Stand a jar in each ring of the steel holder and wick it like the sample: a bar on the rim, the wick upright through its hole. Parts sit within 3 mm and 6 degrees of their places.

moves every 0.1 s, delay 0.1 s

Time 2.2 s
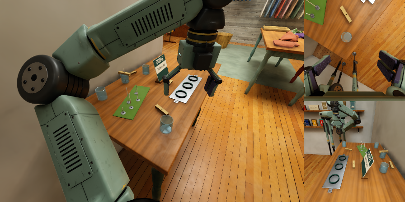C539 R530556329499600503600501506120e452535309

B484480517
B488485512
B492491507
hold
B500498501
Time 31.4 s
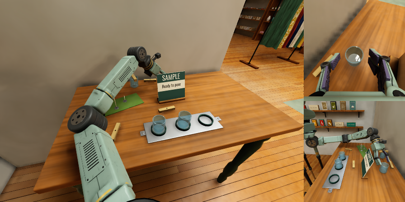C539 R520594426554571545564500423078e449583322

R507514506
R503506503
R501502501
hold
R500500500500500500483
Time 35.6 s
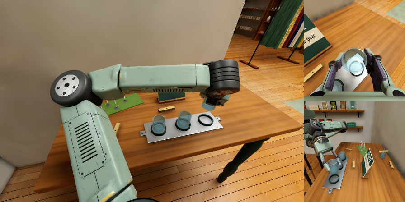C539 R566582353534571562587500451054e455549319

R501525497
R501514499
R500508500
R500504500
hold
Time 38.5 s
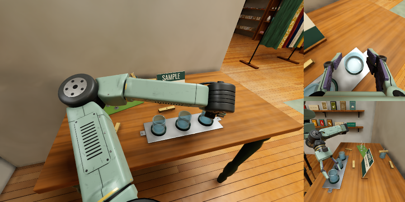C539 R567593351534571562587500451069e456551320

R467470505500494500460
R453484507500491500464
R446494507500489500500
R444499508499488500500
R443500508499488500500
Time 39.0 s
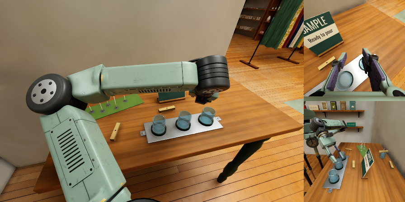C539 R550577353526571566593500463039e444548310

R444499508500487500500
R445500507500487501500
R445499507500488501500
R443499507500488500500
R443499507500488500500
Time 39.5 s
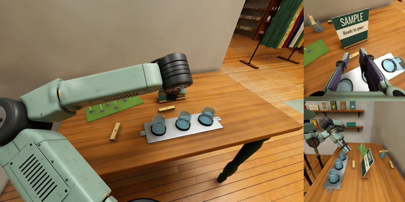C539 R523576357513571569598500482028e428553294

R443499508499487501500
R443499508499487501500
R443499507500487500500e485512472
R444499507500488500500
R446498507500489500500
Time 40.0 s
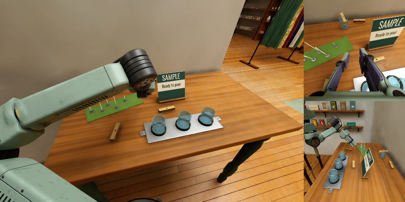C539 R494576361498572570600500503028e417559278

R445499507500490501500
R447499507500492501500
R452500507500494500500
R463501505500497500500
R478505504
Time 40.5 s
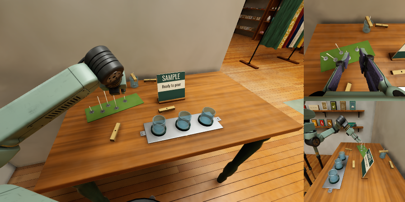C539 R463575365486572568598500521028e412565265

R490507504
R498506503
R500504502
hold
hold
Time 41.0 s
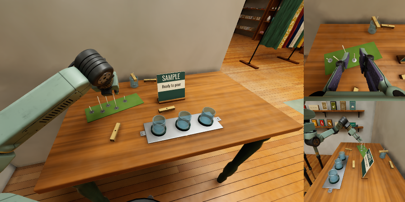C539 R457578367485572568598500522028e411568262

hold
R500507504
R499516508500500500488
R498522511
R498523510500500500485
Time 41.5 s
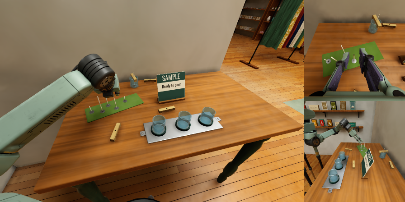C539 R457582369485572568598500522028e411570263

R498518508
R499512505
R499505503
R500501501
hold
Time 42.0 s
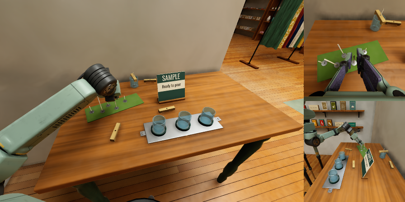C539 R456589372485572568598500522013e411574265

R500500500500500500487
R500500500
hold
hold
hold
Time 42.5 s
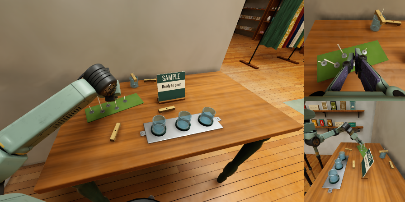C539 R456589372485572568598500522002e411574265

hold
hold
hold
R505492497
R512484492
R523479484500505500500
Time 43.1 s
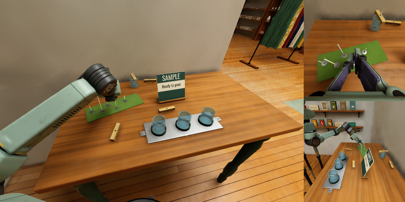C539 R457588372485572568598500522001e411573265

R531480479500511500500
R531483479500516500500
R530487480499519500500
R528491482499519500500
R528491482500519500500
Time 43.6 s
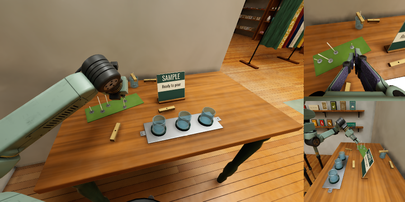C539 R470579363496572570600500505001e411571263

R528491482500520499500
R527492482500520499500
R528492482500520499500
R528492481500519500500
R528493481500519500500
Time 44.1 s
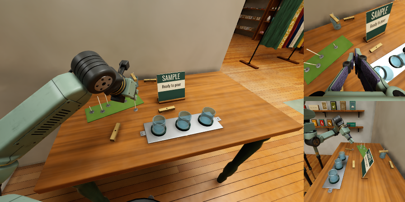C539 R485574353522571566595500468001e411576263

R528493481500519500500
R530493480499520500500e503508516
R530493479499519500500e504506518
R529494480500514500500
R526496483500509500500
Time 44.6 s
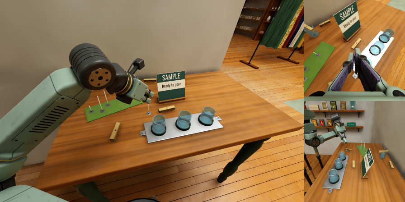C539 R500570342543572555578500438001e412579269

R520499487
R513501492500502499500
R505502496
R502502498
hold
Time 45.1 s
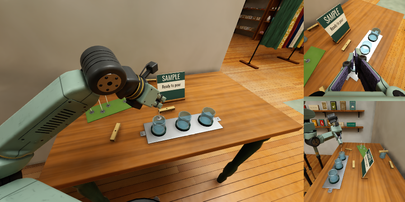C539 R509570336547572551573500432001e413578273

hold
hold
R500509501
R500518501
R500528501
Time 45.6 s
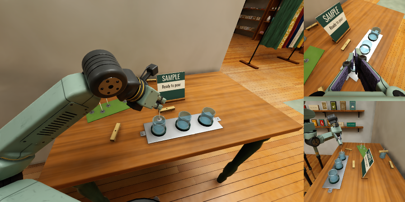C539 R509572336548572551573500432001e413579272

R500533500
R500529500
R500522500
R500513499
R500508500
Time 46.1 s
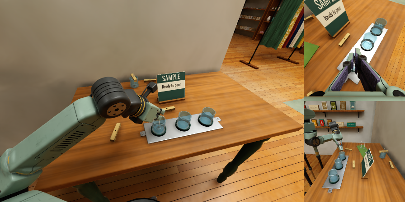C539 R510587336548571551573500432001e412589269

hold
R500501500
hold
hold
R500500500500500500520
hold
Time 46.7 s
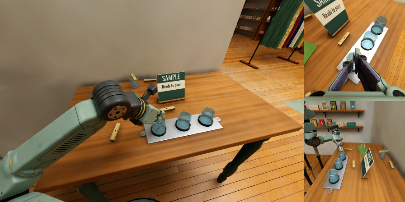C539 R510588336548571551573500432001e412591268

hold
hold
hold
hold
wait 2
R496489501
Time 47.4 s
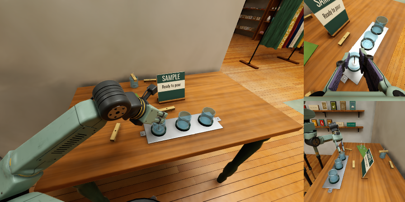C539 R510588336548571551573500432026e412591268

R491479503
R476473508500496500500
R463475513499491500503
R457481515500486500503
R459489514500483500503
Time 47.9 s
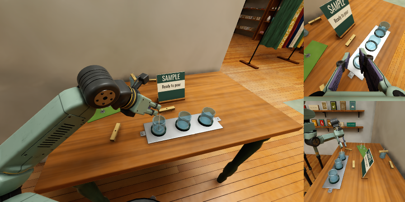C539 R501578339545572554577500436026e411586266

R461495513500481500500
R462498513500480500500
R462499513500479501500
R463500513500480501500e499492489
R463500513500480500500
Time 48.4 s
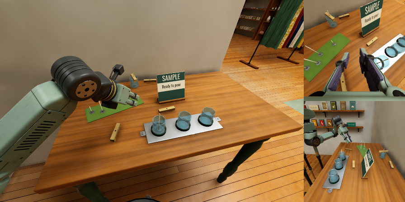C539 R480575347524572565594500465029e410581256

R463501513500480500500
R463500512500481501500
R462501512500481501500
R461502513500480500500
R460502514501481500500
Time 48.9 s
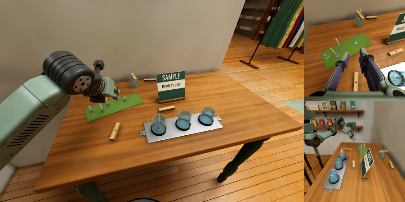C539 R460574353500572569600500499029e409576251

R462503513501486500500
R466504512500490500500
R476505509
R486505506500498501500
R494504504
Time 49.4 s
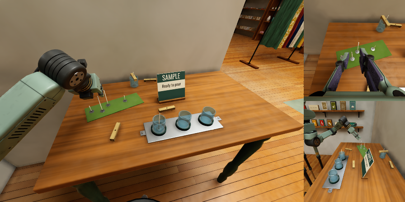C539 R443576360485572568598499522029e409574250

R498502502
R500501501
hold
hold
R499508504
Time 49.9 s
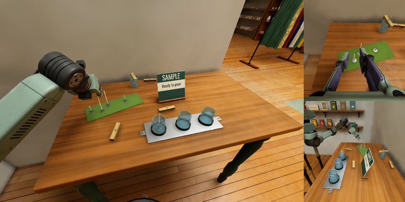C539 R441577361484572568597500522029e409575250

R498516508500500500487
R497522510
R497522511500500500485
R498519509
R499512506
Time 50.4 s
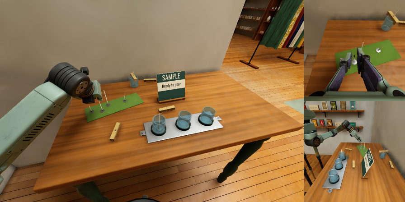C539 R440585365484572568597500522014e409579252

R500506502
hold
hold
R499499500500500500487
hold
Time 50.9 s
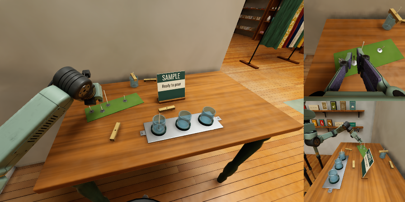C539 R440589366484572568597500522013e409581252

hold
hold
hold
hold
hold
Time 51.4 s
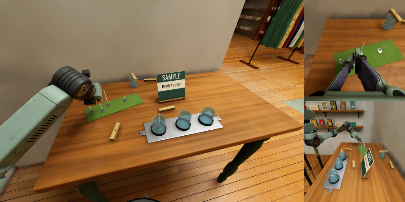C539 R439588366484572568597500522002e409581252

hold
R505491499
R512482497
R527477494500502500500
R540477491500504500500
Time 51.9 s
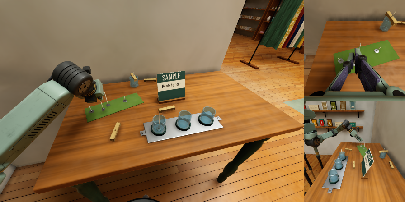C539 R443584365484572568597500522001e409578253

R548481489500507500500
R551486488500509500500
R553490487500511500500
R554492487500512499500
R554493488500513499500
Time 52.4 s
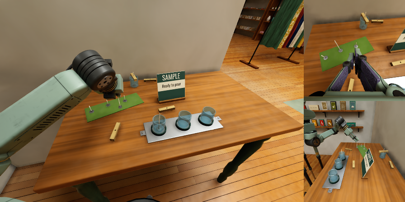C539 R468576359494572569600501508001e411570260

R554493488499513499500
R553493488499512500500
R554494487500512500500e509488528
R554493487500513500500
R554493487500513499500
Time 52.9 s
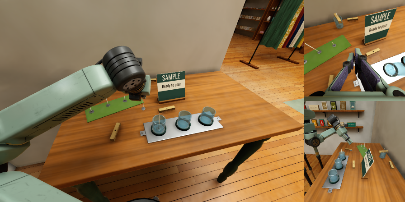C539 R496572352509572569599501486001e415563272

R554493487500513499500
R553494488500512500500
R553495488500510500500
R552495487500509500500
R544498489500506499500
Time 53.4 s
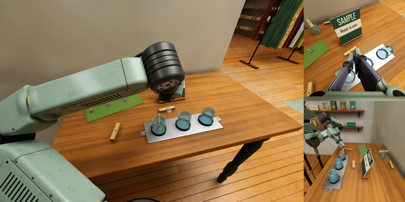C539 R524569346523572566594501467001e424554288

R534500492500503499500
R522502495
R513502497500501500500
R506502498
R503502499
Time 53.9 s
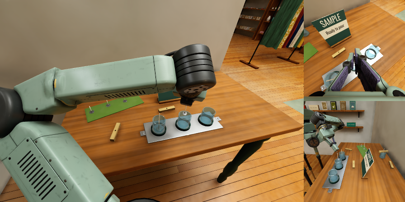C539 R537570342526572564593500462001e433545296

hold
hold
hold
R500508501e499506503
R500518501
R500528501
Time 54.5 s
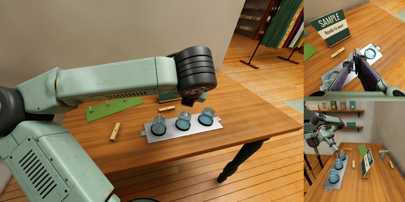C539 R538571342526572564593500462001e433546297

R500533500
R500529500
R500522500
R500513500
R500508500
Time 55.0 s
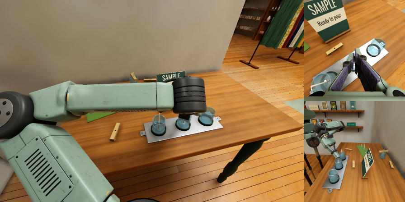C539 R538584342526572565593500462001e432551298

R500504500
hold
hold
R500500500500500500520
hold
